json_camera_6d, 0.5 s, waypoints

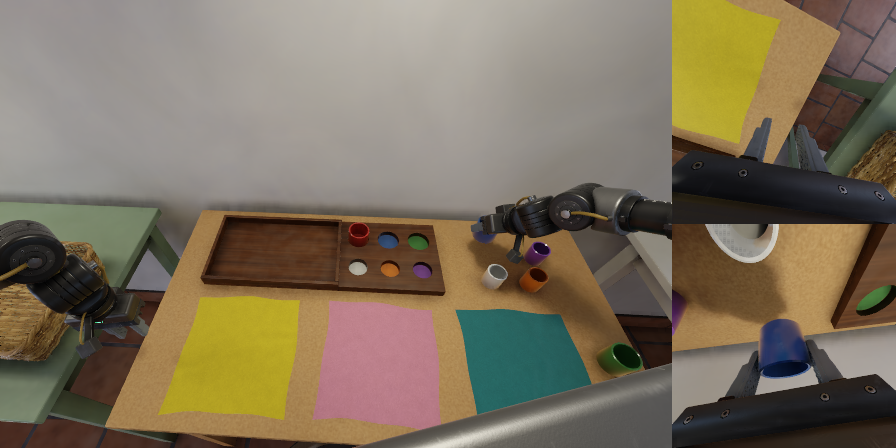R 419 9 853, -5 11 99, -99 8 -6, 60. L -438 230 661, 0 64 77, -99 9 -8, 35. Base. Head -12 50. Camera 1546, 0 -64 -77
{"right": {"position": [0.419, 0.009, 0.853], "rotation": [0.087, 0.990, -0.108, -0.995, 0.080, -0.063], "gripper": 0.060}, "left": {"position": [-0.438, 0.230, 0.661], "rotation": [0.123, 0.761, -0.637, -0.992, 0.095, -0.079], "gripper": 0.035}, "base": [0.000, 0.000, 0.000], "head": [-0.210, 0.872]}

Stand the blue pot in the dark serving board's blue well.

{"right": {"position": [0.212, 0.004, 0.871], "rotation": [0.243, 0.967, -0.075, -0.955, 0.225, -0.196], "gripper": 0.050}, "left": {"position": [-0.438, 0.230, 0.661], "rotation": [0.123, 0.761, -0.637, -0.992, 0.095, -0.078], "gripper": 0.035}, "base": [0.000, 0.000, 0.000], "head": [-0.210, 0.873]}
